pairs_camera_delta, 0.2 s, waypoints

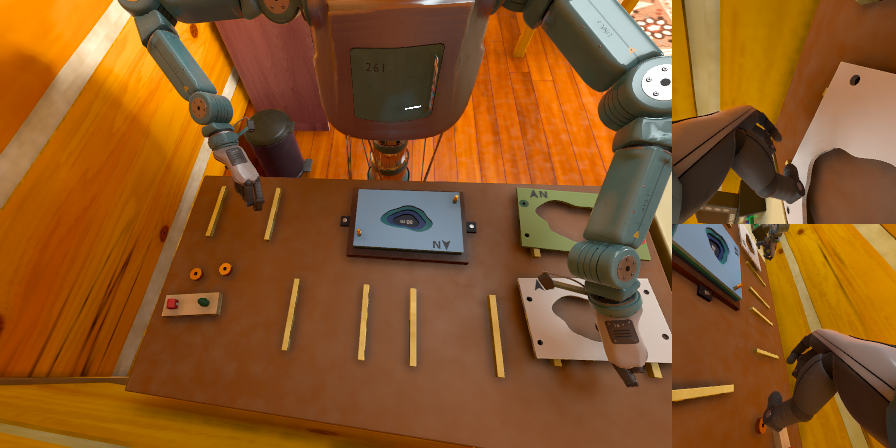R -203 -46 711, -4 80 60, 61 50 -62, 32, tips 16 14 109, 16 80 109, 6 44 74. L 533 239 564, 63 42 66, 5 -86 50, 26, tips 16 -18 107, 16 -75 107, 6 -44 74. Base. Camera 722, -12 -45 -89

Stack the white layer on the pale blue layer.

R: position x=+0 y=+0 z=+0 grip=+1 thumb thumb_x=+0 thumb_y=+0 thumb_z=+0 index index_x=+0 index_y=+0 index_z=+0 middle middle_x=+0 middle_y=+0 middle_z=+0 | L: position x=+1 y=+3 z=+5 grip=+1 thumb thumb_x=+0 thumb_y=+0 thumb_z=-1 index index_x=+0 index_y=+0 index_z=+1 middle middle_x=+0 middle_y=+0 middle_z=+1 | base forward=+0 left=+0 turn_left=+0.0
